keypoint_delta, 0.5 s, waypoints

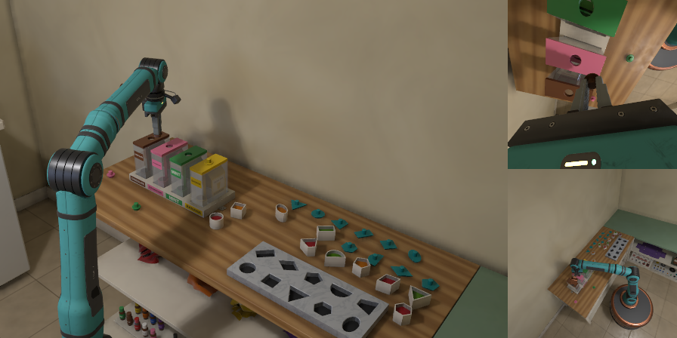R -333 853 1758, 0 100 0, -15 0 -99, 14. Base. Camera 1103, 1 50 87, 100 -2 0

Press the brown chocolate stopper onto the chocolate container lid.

R458528591499500495500501506 B500500500
